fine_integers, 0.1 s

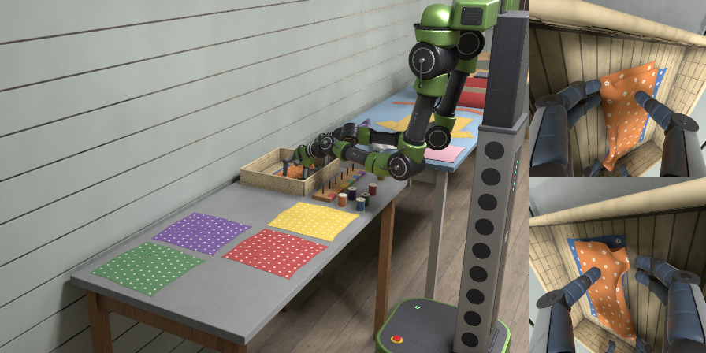R 652 -93 43, 50 0 -87, -87 0 -50, 45, tips 0 -31 145, 12 30 146, -12 30 146. L 652 98 43, 50 -1 -87, 87 0 50, 44, tips 0 31 145, 12 -30 146, -12 -31 147. Base. Camera -424 2135 897, 48 -81 -35, -86 -51 -1
65164,-9265,4267,-19292,19319,-5164,4467,0,-3138,14518,1152,3032,14647,-1152,3045,14649,65169,9790,4293,19307,19237,5089,4440,0,3140,14534,1152,-2967,14619,-1151,-3052,14653,0,0,0

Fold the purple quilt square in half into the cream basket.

65164,-9224,4686,-19292,19322,-5161,4501,0,-3166,14523,1152,3018,14658,-1151,3012,14670,65259,9787,4713,19309,19231,5092,4536,0,3207,14539,1151,-3005,14626,-1151,-3090,14659,0,21,1
